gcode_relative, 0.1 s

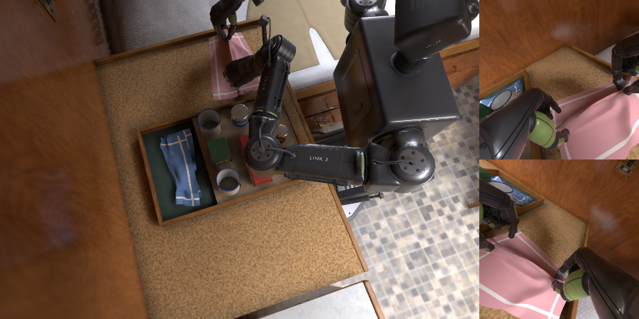R 407 -346 54, -6 17 -98, 96 28 -1, 0, tips 15 38 124, 17 52 124, 7 45 63, -10 43 56, -22 41 51. L 384 -194 52, 3 -26 -96, -99 -14 1, 21, tips 15 -22 124, 15 -72 125, 6 -43 74, -10 -40 66, -22 -39 59. Base. Camera 428 395 969, -3 -32 -95, -100 9 0

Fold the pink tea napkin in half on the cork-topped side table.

G4 P0
